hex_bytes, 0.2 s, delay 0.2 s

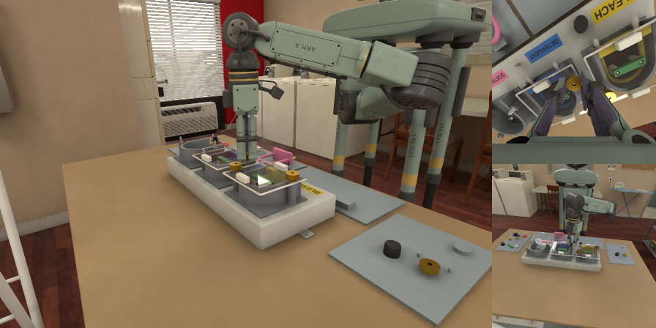R -6 189 615, 0 100 0, 10 0 -100, 24. Base. Camera 309, -1 34 94, 100 3 0

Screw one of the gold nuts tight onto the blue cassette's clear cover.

7FA802800800800800E0A800800800
